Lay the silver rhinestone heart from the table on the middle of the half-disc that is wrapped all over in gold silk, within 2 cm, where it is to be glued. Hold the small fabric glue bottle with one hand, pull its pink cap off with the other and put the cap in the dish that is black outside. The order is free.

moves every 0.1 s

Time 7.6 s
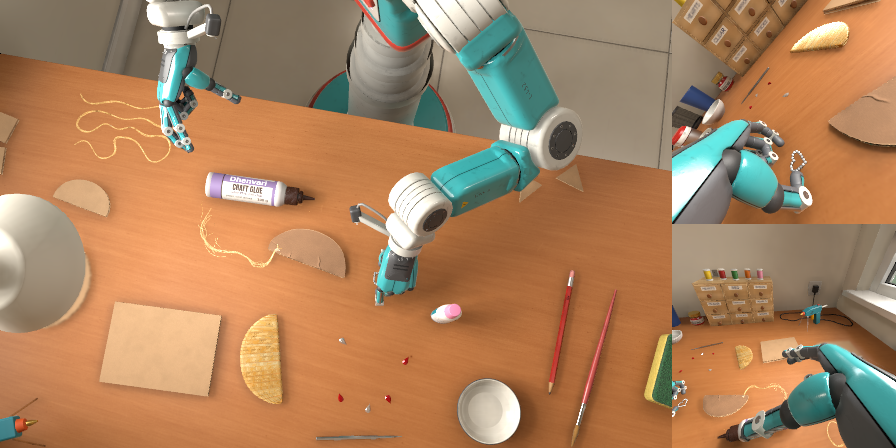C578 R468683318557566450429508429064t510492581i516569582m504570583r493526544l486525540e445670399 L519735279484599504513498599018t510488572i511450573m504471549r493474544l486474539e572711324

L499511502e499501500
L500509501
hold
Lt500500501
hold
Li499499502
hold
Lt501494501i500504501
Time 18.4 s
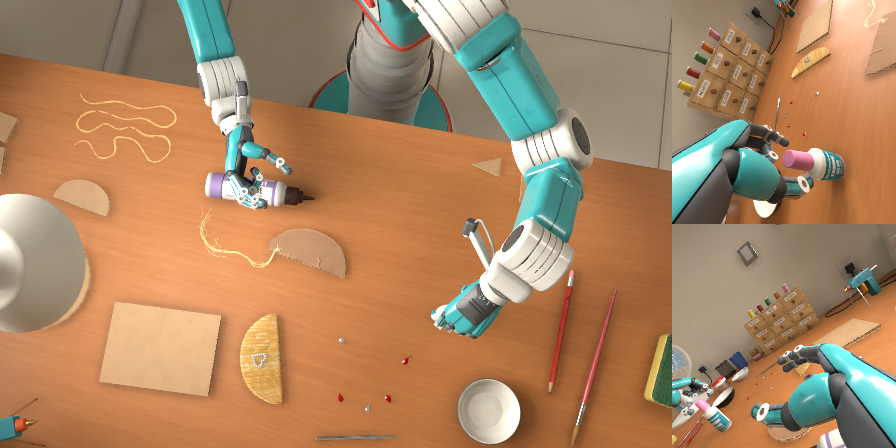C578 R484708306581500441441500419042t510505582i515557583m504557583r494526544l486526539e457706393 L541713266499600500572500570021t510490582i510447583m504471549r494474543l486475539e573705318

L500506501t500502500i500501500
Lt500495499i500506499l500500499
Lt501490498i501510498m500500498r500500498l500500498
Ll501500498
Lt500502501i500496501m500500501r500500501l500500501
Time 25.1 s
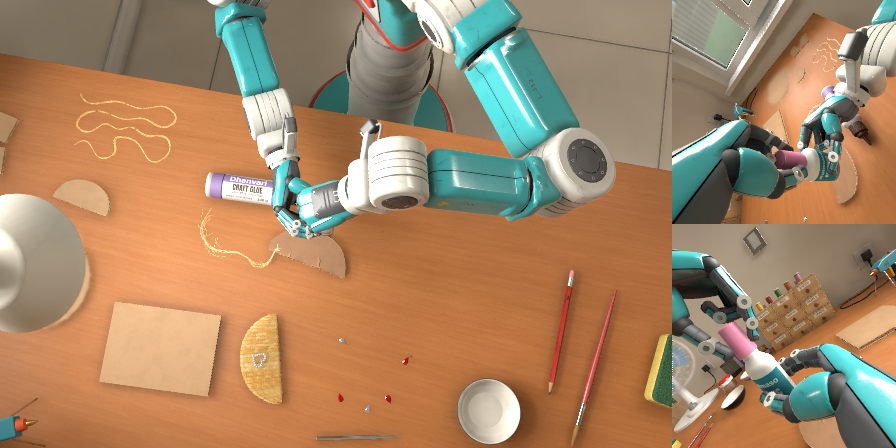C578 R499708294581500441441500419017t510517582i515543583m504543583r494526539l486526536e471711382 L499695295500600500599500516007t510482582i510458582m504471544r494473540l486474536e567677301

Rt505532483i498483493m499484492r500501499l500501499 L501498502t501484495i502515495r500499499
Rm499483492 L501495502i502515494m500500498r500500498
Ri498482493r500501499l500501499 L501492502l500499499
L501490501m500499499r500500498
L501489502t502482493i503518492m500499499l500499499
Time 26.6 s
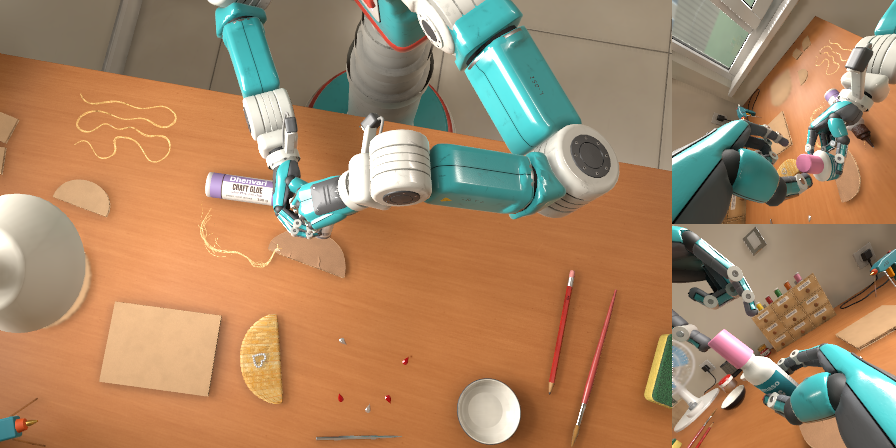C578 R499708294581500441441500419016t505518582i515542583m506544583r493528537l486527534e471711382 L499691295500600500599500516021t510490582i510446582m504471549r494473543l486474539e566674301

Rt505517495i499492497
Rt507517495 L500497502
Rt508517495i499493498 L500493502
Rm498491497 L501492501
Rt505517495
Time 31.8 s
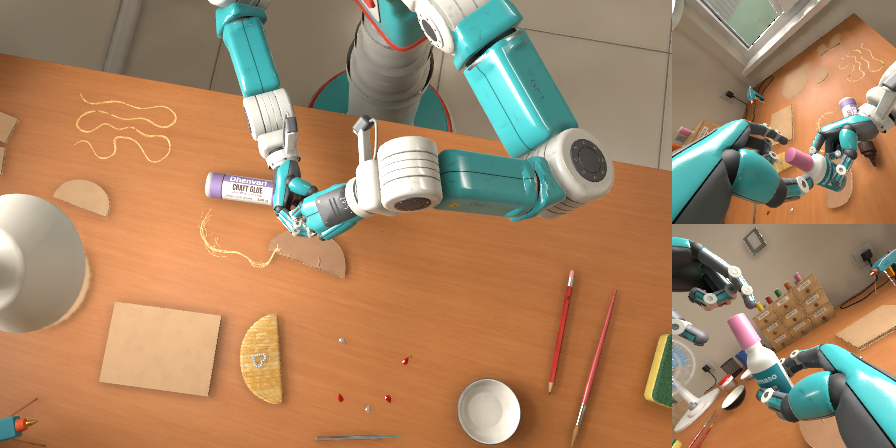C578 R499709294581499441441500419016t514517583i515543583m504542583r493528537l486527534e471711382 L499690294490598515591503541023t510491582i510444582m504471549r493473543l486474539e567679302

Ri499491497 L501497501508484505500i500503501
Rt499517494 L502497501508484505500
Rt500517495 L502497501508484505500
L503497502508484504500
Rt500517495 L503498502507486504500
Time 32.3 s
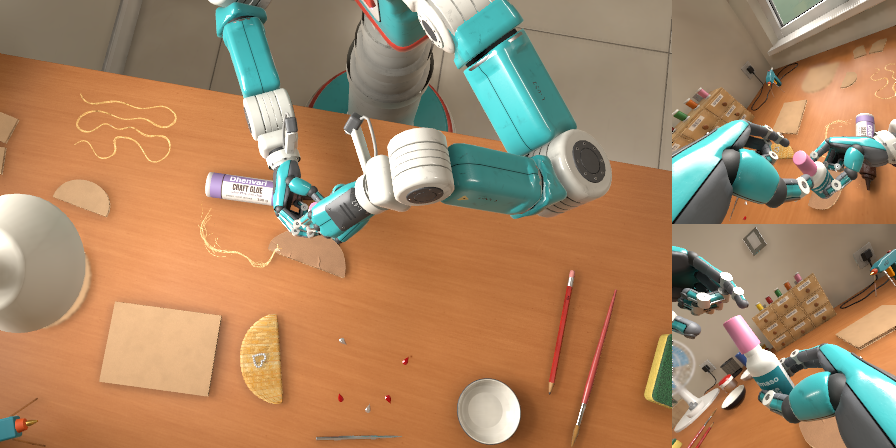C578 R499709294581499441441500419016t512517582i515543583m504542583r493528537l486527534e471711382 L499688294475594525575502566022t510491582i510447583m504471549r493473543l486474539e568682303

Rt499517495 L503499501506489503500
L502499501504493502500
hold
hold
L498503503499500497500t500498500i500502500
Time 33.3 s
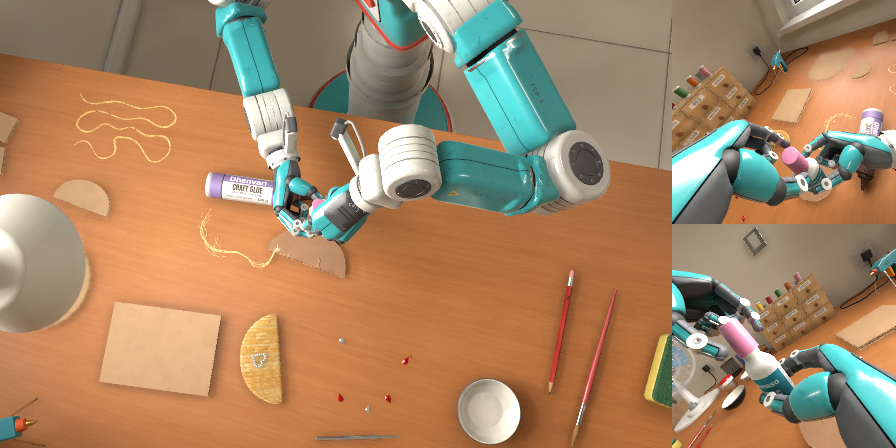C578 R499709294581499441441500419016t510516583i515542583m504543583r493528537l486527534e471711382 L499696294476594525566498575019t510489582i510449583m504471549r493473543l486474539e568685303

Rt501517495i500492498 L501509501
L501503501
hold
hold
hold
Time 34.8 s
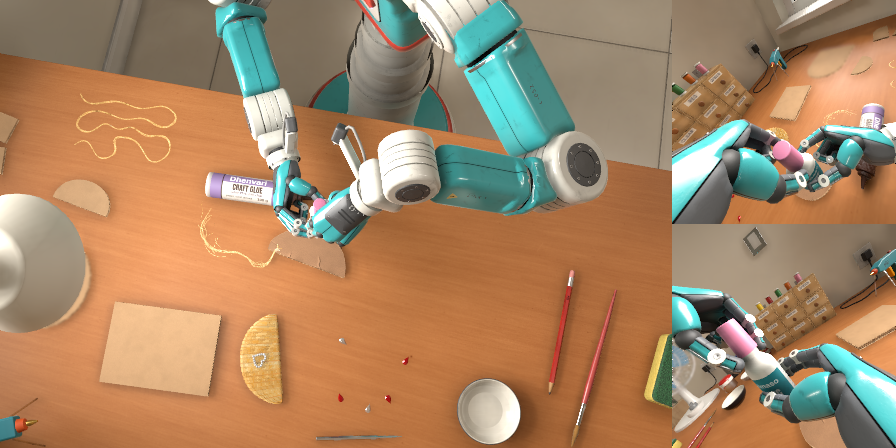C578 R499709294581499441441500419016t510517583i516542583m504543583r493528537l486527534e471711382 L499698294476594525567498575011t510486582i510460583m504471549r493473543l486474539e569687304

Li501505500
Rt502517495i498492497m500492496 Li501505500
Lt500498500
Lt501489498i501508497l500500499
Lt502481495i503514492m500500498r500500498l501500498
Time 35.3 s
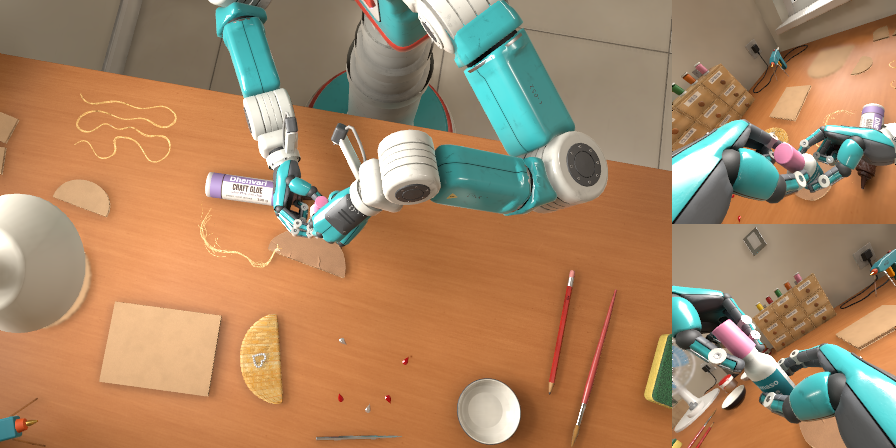C578 R499709294581499441441500419016t510516583i515542583m505543583r493528537l486527534e471711382 L499698294476594525567498575008t510485582i511464583m504471549r493473543l486474539e569687304

Lt502480494i503516491
Lt502480494i504518491
Lt502482494m500500498r500500498l500500498
Lt501485496i503516493
Lt501492498i502511496m500500498r500500498
Lm500500498r500500498l500500498
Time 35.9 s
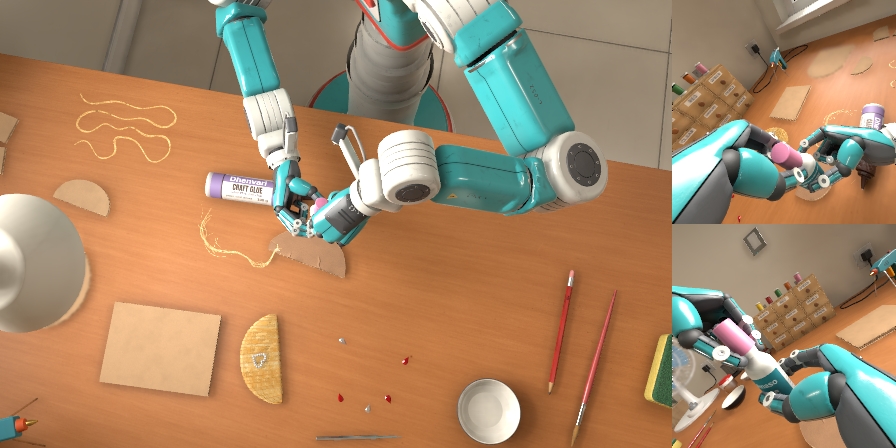C578 R499709294581499441441500419016t510516583i515542583m505542582r493528537l486527534e471711382 L499698294476594525566498575006t510483582i511463583m505471545r494473540l486474536e569687304

Lt500493499i501509497l500500499
Lt500497500i500503499m500500501r500500501
Lt500501500i500499500r500500501l500500501
Lt500502500i500497500
Lt500504499i499495499
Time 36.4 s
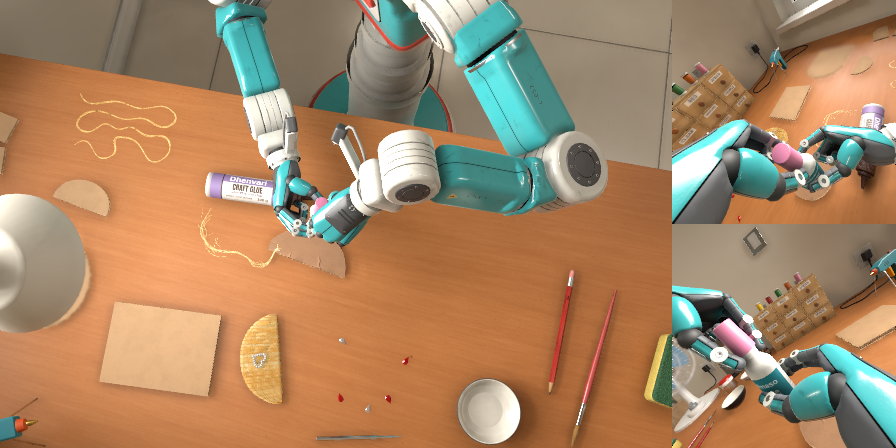C578 R499709294581499441441500419016t510516583i515542583m505542582r493528537l486527534e471711382 L499698294476594525567498575009t510485582i510461583m505471545r494474540l486474536e569687304

Lt500509499i499486499m500500502r500500501l500500502
Lt500505500i499488500
Rm499493498 Lt500501500i500492500r500500501
L501498502m500500502r500500501l500500502
L500494502t500498500r500500501
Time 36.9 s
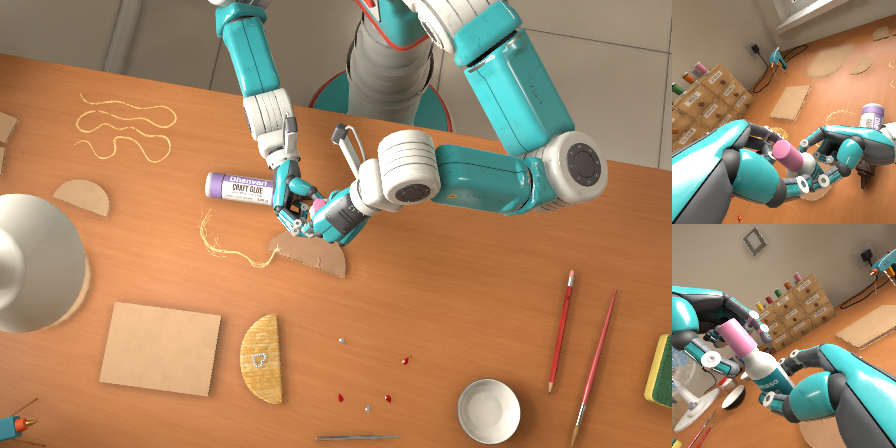C578 R499709294581499441441500419017t510516583i515542583m504543583r493528537l486527534e471711382 L499698294476594525567498575020t510490582i510449583m505471548r494474541l486475538e569686304

L500490503499500499500r500500501
L500492503496502496500r500500501
L500496502492503492500r500500501
L500498502490504490500r500500502
L499498503488505488500
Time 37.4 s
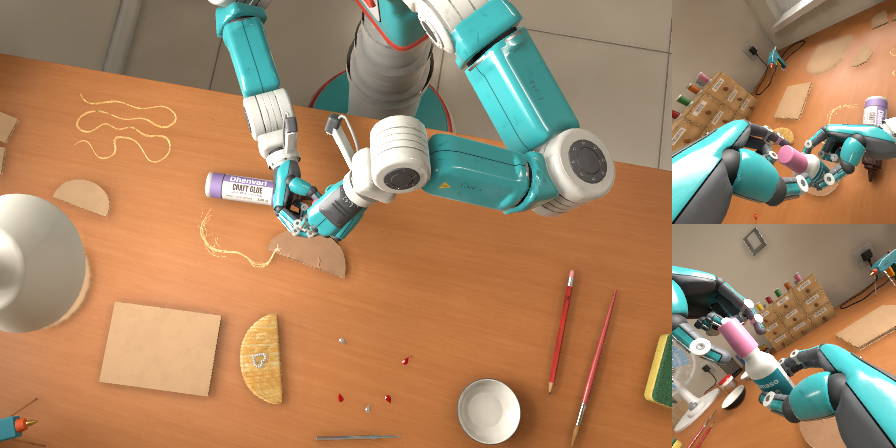C578 R499709294581499441441500419017t510516583i515542583m504543583r493528537l486527534e471711382 L499695294486598516569498572019t510489582i510449583m505471549r494474543l485475539e567678302

L499498504488505488500r500500501
L500499504488505488500
L500499503491504491500
L500499502494503494500
L500499502497501497500
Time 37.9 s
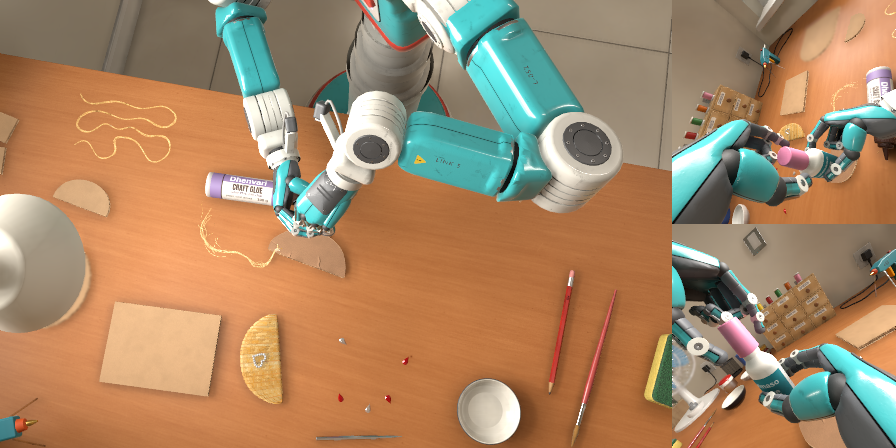C578 R499709294581499441441500419017t510516583i515542583m504543583r493528537l486527534e471711382 L499695295505600499574498567019t510489582i510449583m505471549r494474544l485475539e564664301

L501499502
hold
hold
hold
L500499502497500500500t500497500i500503500
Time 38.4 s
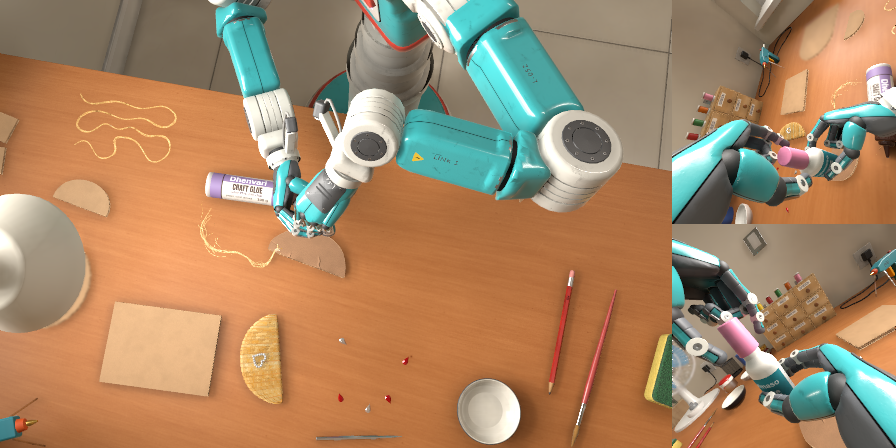C578 R499709294581499441441500419017t510516583i515542583m504543583r493528537l486527534e471711382 L499695295505600497574498567019t510489582i510449583m505471549r494474544l485475539e564664301

L500499503495500499500t501492499i501507499m500500498r500500498l501499499
L500498504494500498500t500497500i500502500m499500500r500500499l501500500
L500498504494500498500t501493499i501506499m500500499r500500499l500500499
L500499503496500499500t500502501i500499501m500500501r500500501l500500501
hold
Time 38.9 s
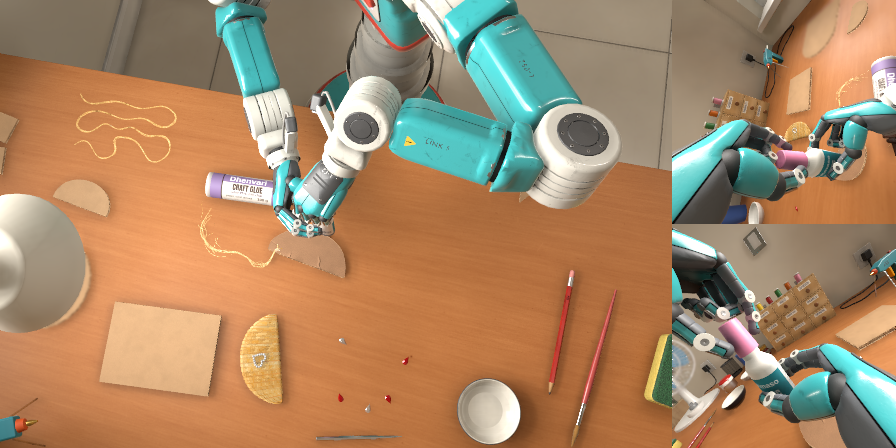C578 R499709294581499441441500419017t510516583i515542583m504543583r493528537l486527534e471711382 L498695296508599488574502567011t511484582i511454583m504471548r494474543l486474539e562660301

hold
hold
Lt500494500i500506500
hold
Lt500493500i500507500
Rt500517495i500493498m500493497 Li500506500
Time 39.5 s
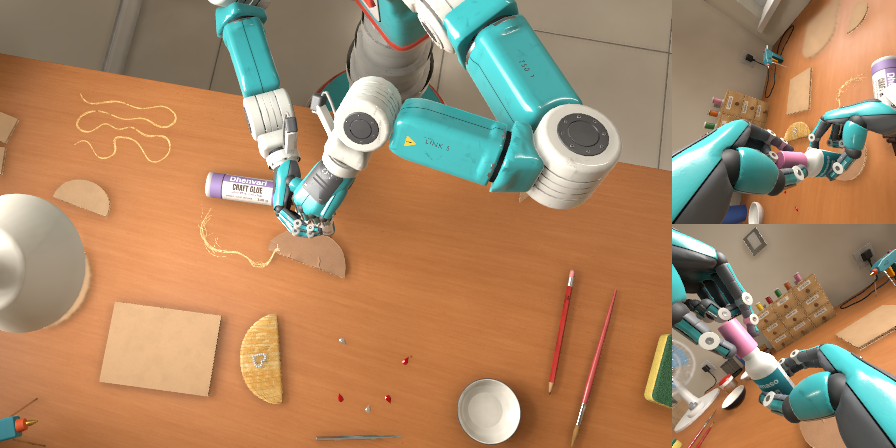C578 R499709294581499441441500419017t510516583i515542583m504543583r493528537l486527534e471711382 L498695296508599489574502567007t510482583i510457584m504471549r494474544l486474539e562660301

Lt500494498i501507498r500500499l500500499
Lt500493497i501507497m500500498r500500498l500500498
L500499501t500489497i501509497
L500496501m500500498r500500498l500500498
L500492502m500500498
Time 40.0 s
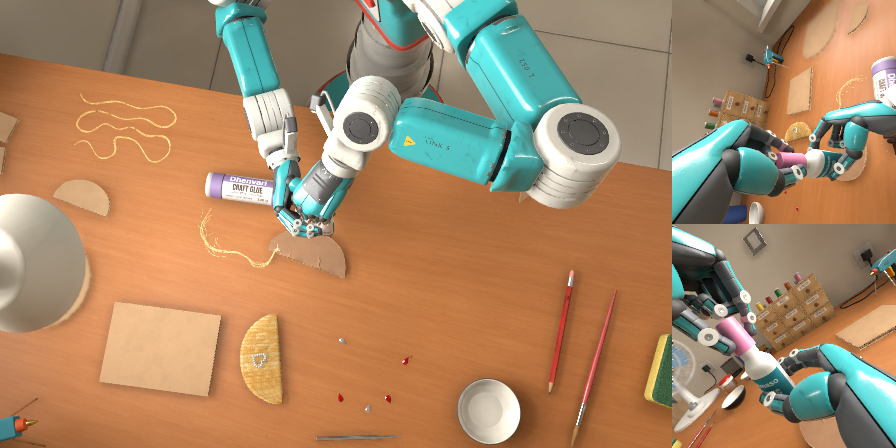C578 R499709294581499441441500419017t510517583i516542583m504543583r493528537l486527534e471711382 L498694296508599489574502567006t510481582i510459583m504471547r494474541l486474537e562660301

L500487502
L500484502
Rt503517495m499491496 L499483502
L499485503
L500491502
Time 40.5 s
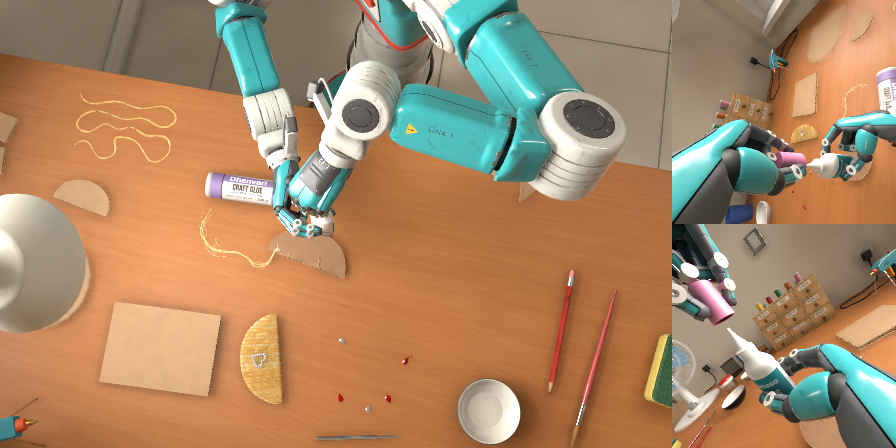C578 R499709294581499441441500419017t510517583i516542583m504543583r493528537l486527534e471711382 L498686296508599488574502567006t510480582i510458583m504471545r494474541l486474537e561655302

hold
hold
L505498495500499500500
L511497488500497500500
L520500477500495501500t502491498i502510497m500500499r500499499
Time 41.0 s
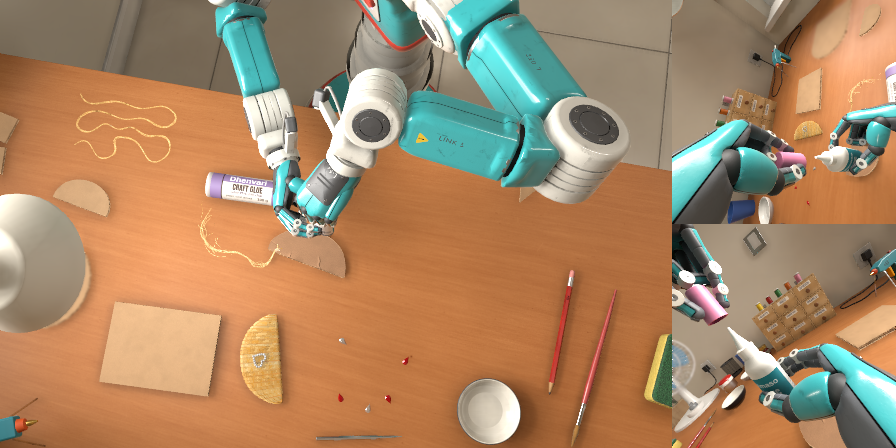C578 R499709294581499441441500419017t510517583i516542583m504543583r493528537l486527534e471711382 L501686292508599489572502569006t510480582i510458583m504471545r494474541l486474537e563658302

L528506469501493502500
L533511465501492502500t502490497i502511497l500499499e509564501
L534514465501492501500
L536516465501491501500t500489497r500500499
L536516465501491501500m500500499
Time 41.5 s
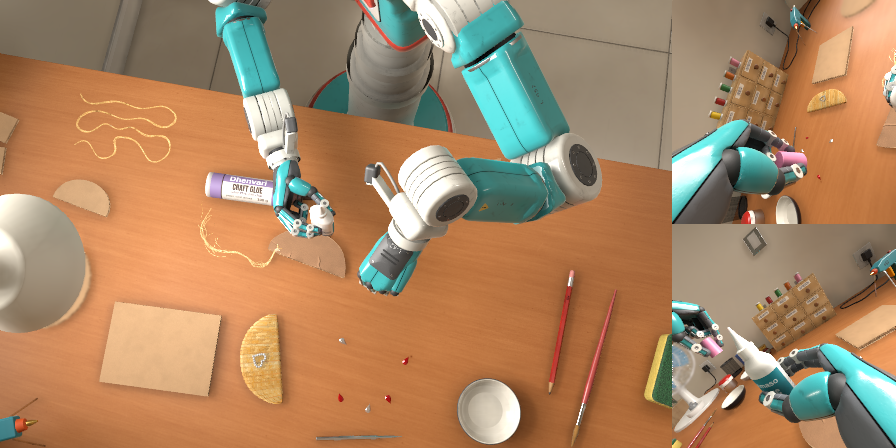C578 R499709294581499441441500419017t510517583i516542583m504543583r493528537l486527534e471710382 L518693273505600493561502579005t510480583i511459584m504471544r494473539l486473536e567687304

L536516464501491501500
L536515464501491501500
L535514464500491501500
L535514464500491501500
L535515464500491501500
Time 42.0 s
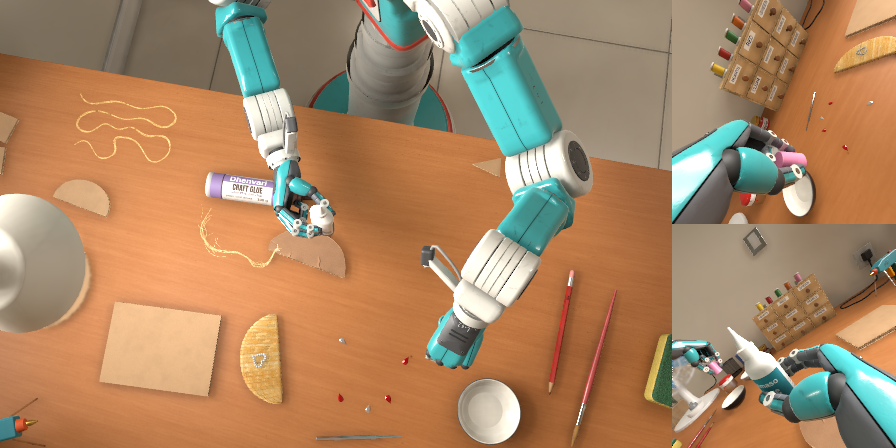C578 R499709294581499441441500419017t510517583i516542583m504543583r493528537l486527534e471710382 L536701254504600497548501588005t510480583i511459584m505471544r494473539l486473536e568695307

L535514464500491501500
L535515465501491501500t502489497i501511496
L533519466501491502500
L527527473500491502500
L521533481500490501500
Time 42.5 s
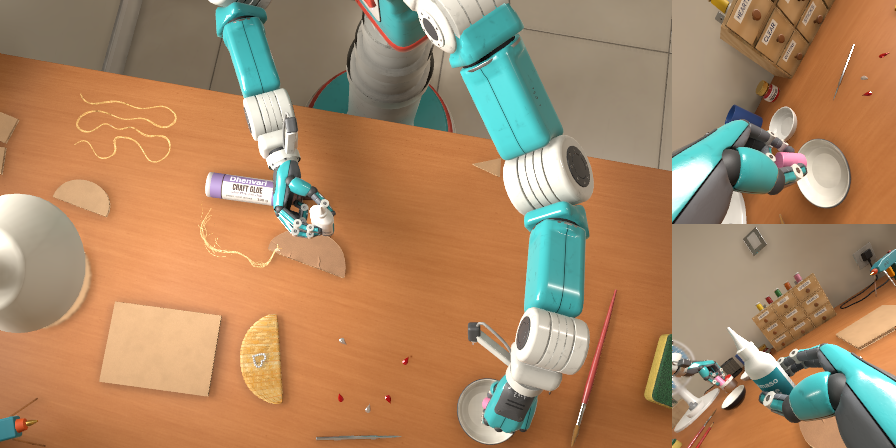C578 R499709294581499441441500419017t510517583i516542583m504543583r493528537l486527534e471710382 L551714236501600500533500594005t511480583i510459583m505471544r494473539l486473536e567691304

R500499502 L512530491500492500500
Ri498492497m500493497 L505521498500495500500
L501510502
hold
L500499503
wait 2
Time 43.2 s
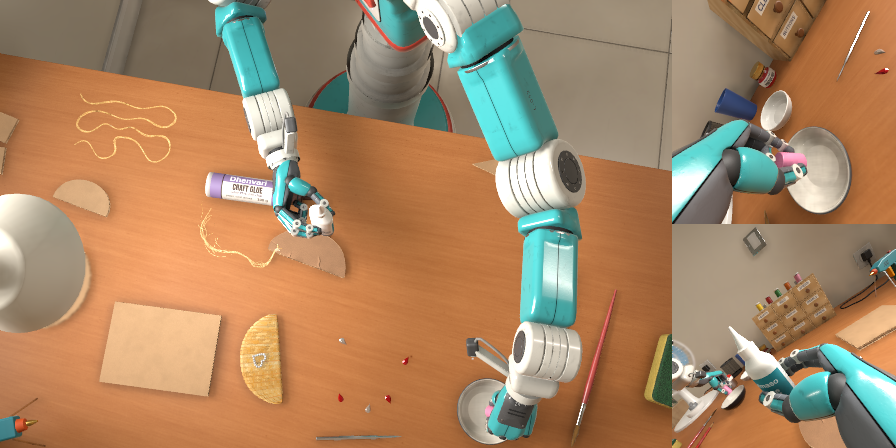C578 R499709294581499441441500419016t510517583i515542583m504543583r493528537l486527534e471710382 L553722234501600500527500596005t511480583i510459583m505471544r494473539l486473536e565692304

hold
hold
L500498503
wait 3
L500504504
L499510504
L499515504
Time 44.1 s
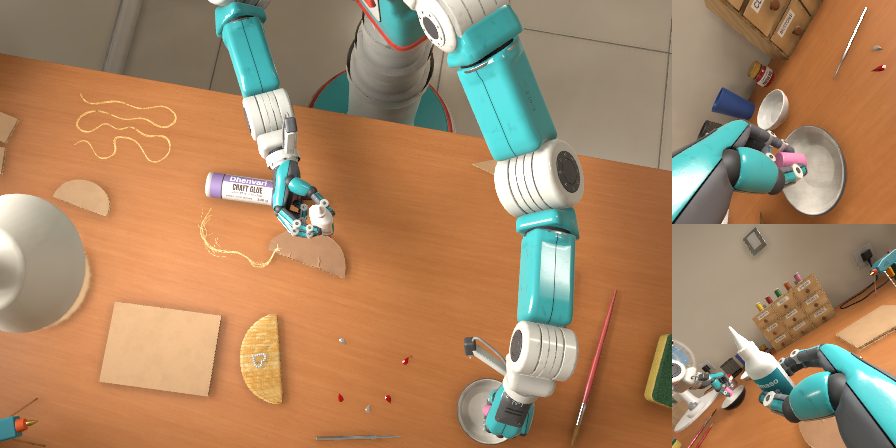C578 R499709294581499441441500419016t510517583i515542583m504543583r493528537l486527534e471710382 L553725235501600500527500596005t511480583i510459583m505471544r494473539l486473536e565693304

L499518503
L500515503
L500510503
hold
Lt500489497i502511497
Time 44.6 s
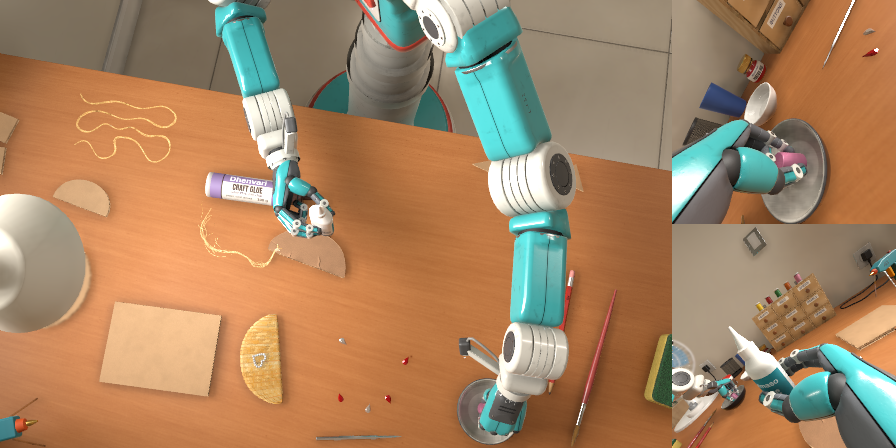C578 R499709294581499441441500419016t510517583i515542583m504543583r493528537l486527534e471710382 L553731235501600500527500596005t511480583i510459583m505471544r494473539l486473536e563696305

hold
hold
Lt500495499i500506499
Lt501500500i499500500
Lt501502500i500498499
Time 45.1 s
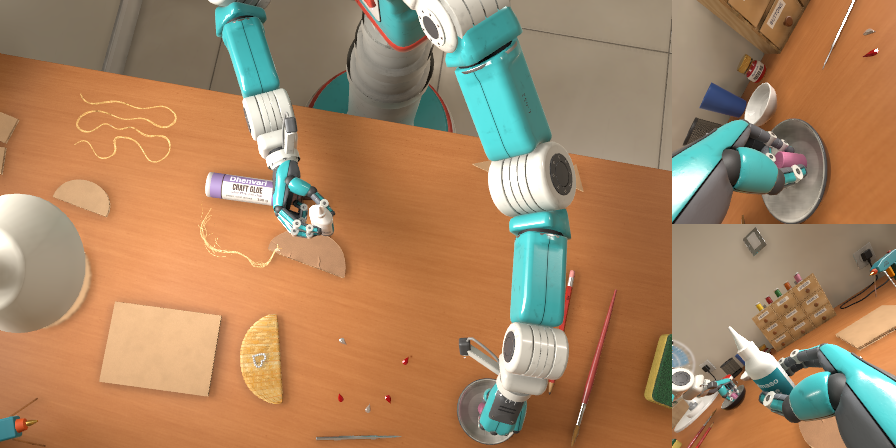C578 R499709294581499441441500419016t510517583i515542583m504543583r493528537l486527534e471710382 L553731235501600500528500596007t510481583i510457584m505471544r494473539l486473536e563696305

Lt501504500i500496499
Lt500509499i500490499m500500501r500500501l500500501
Lt500507499i500492499m500501502
Li500495500m500500504r500500501
Lt499501500i500499500r500500501l500500501
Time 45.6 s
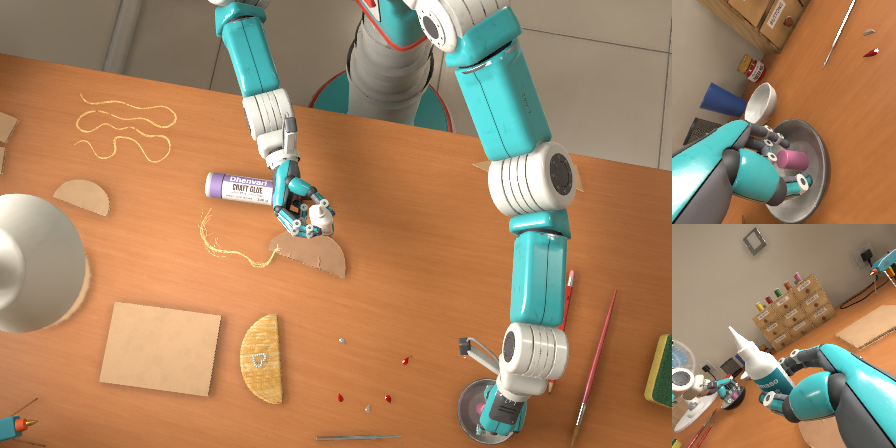C578 R499709294581499441441500419016t510517583i515542583m504543583r493528537l486527534e471710382 L553731235501600500528500596019t510489582i510449583m505471546r494473540l485473537e563696305

L500495503i500501500m500500503r500500501
L500486503r500501503l500501502
Rt501517494i499493498 L501472503500503500500t500499500
L501458503500508500500l501501502
L498450505499513500500
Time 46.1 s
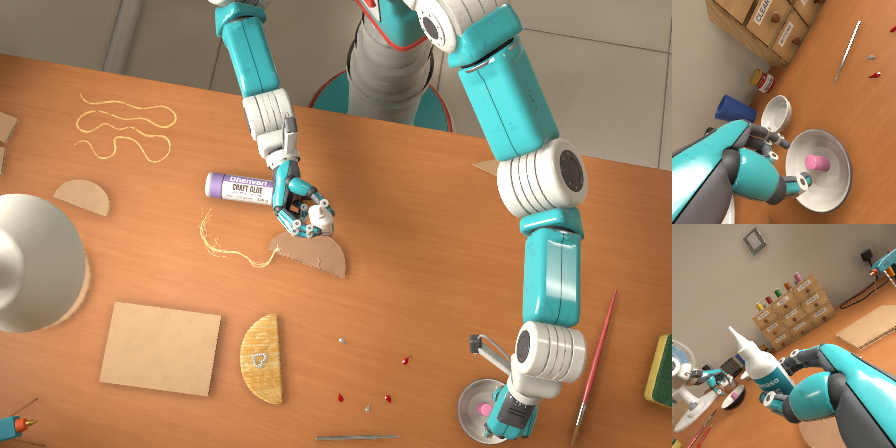C578 R499709294581499441441500419016t510517582i515543583m504543583r493528537l486527534e471710382 L553718235501600500535500594018t510489582i510450583m505471549r494474543l486474539e565692304

L494448509499516499500
L486455518500518499500
L476467530500519499500
L469477538500518499500
L466483541500517499500
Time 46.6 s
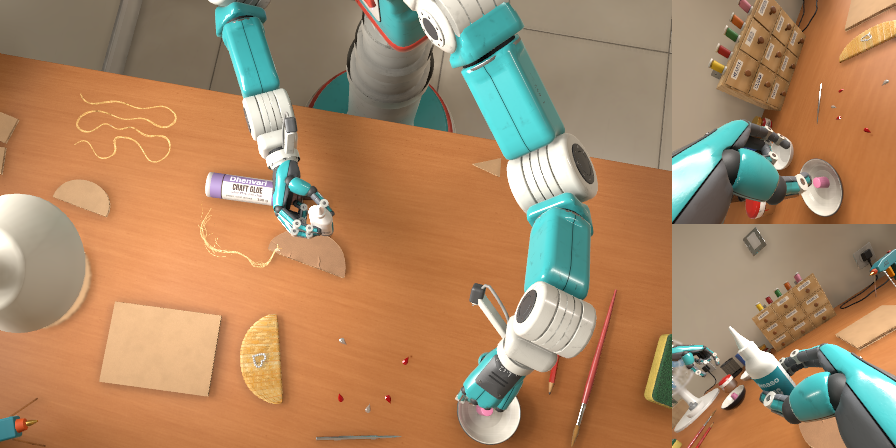C578 R499709294581499441441500419016t510517582i515543583m504543583r493528537l486527534e471710382 L542699247503600499563499578018t510489582i510450583m505471549r494474543l486474539e567689304

L465486542500516500500
L465487542501516500500e501504502
L464487542501517499500e501498499
L464487542500517499500
L464486542500517500500
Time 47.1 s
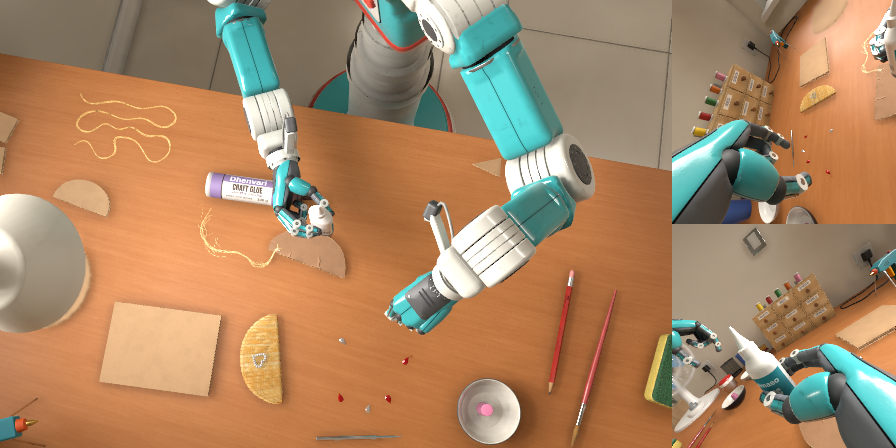C578 R499709294581499441441500419016t510517582i515543583m504543583r493528537l486527534e471711382 L523692268504600497583498555018t510489582i510450583m505471549r494474543l486474539e567691305

L464486541501517500500
L463486541501516500500
L463486542500516500500
L464487542500517500500
L466488540501517500500
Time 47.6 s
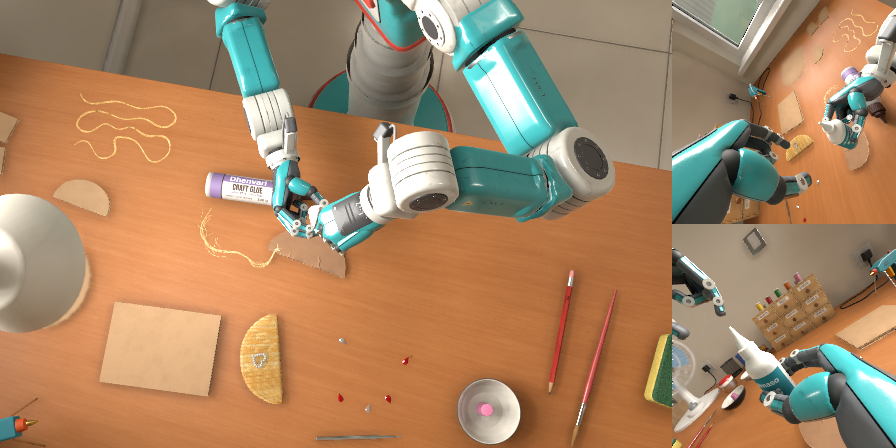C578 R499709294581499441441500419016t510517582i515543583m504543583r493528537l486527534e471711382 L504685289505600495596497527018t510489582i510450583m505471549r494474543l486474539e566676301

L473495532502514500500
L484506520502510500500
L494509509501506501500
L499505503500503501500
hold
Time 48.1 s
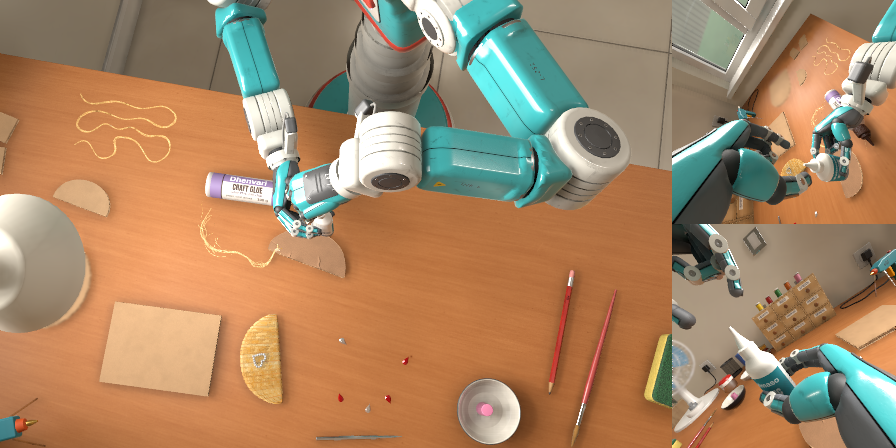C578 R499709294581499441441500419016t510517582i515543583m504543583r493528537l486527534e471711381 L498687296504600496599496514018t510489582i510450583m505471549r494474543l486474539e566664302

hold
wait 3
L501500500
hold
hold
hold
